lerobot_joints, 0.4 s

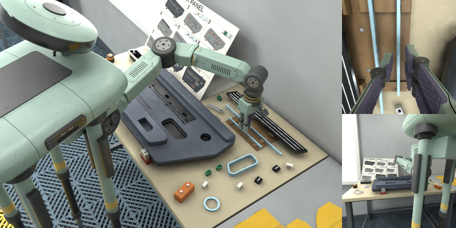R joints -4 104 93 86 75 88 28, 664 -360 872, -1 0 -100, -94 33 0, 18. Torso joints 619. Base. Camera -319 -746 1903, 57 45 -69, 62 -79 0
{"j1.pos": -4.2, "j2.pos": 104.1, "j3.pos": 93.3, "j4.pos": 86.2, "j5.pos": 75.4, "j6.pos": 87.7, "j7.pos": 27.8, "grip.pos": 15, "t1.pos": 619.0, "forward.pos": 0.0, "left.pos": 0.0, "turn_left.pos": 0.0}

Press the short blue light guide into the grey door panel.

{"j1.pos": -4.5, "j2.pos": 103.9, "j3.pos": 93.4, "j4.pos": 86.6, "j5.pos": 75.7, "j6.pos": 87.2, "j7.pos": 27.7, "grip.pos": 15, "t1.pos": 618.9, "forward.pos": 0.0, "left.pos": 0.1, "turn_left.pos": 0.0}
